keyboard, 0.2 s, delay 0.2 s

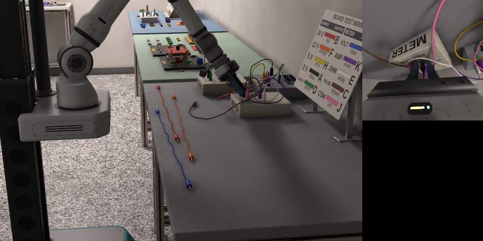R 224 519 1883, 60 76 -25, 38 1 93, 20. Base. Camera 590, 0 32 95, 100 1 0

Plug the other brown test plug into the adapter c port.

> a4 r24 w1 i4 e2 j2
